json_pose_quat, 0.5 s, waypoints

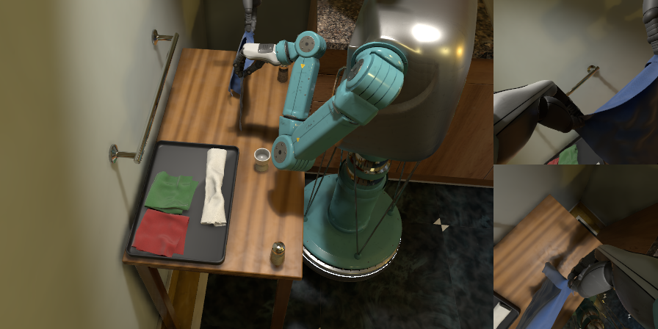R 473 -96 261, -15 69 -71, 16 -69 -71, 0, tips 15 44 122, 21 55 125, 5 54 124. L 422 94 262, 45 6 -89, -87 -21 -45, 0, tips 12 -39 125, 18 -49 125, 5 -48 125. Base. Camera 83 983 1107, 20 -56 -81, -94 -34 0
{"right": {"position": [0.473, -0.096, 0.261], "rotation": [0.380, -0.918, -0.102, 0.042], "gripper": 0.000, "thumb": [0.015, 0.044, 0.122], "index": [0.021, 0.055, 0.125], "middle": [0.005, 0.054, 0.124]}, "left": {"position": [0.422, 0.094, 0.262], "rotation": [0.168, -0.760, 0.607, -0.163], "gripper": 0.000, "thumb": [0.012, -0.039, 0.125], "index": [0.018, -0.049, 0.125], "middle": [0.005, -0.048, 0.125]}, "base": [0.000, 0.000, 0.000]}

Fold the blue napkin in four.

{"right": {"position": [0.475, -0.140, 0.259], "thumb": [0.017, 0.057, 0.117], "index": [0.020, 0.044, 0.120], "middle": [0.005, 0.051, 0.123]}, "left": {"position": [0.422, 0.055, 0.260], "rotation": [0.148, -0.750, 0.626, -0.155], "thumb": [0.017, -0.061, 0.116], "index": [0.020, -0.035, 0.118], "middle": [0.005, -0.042, 0.122]}}
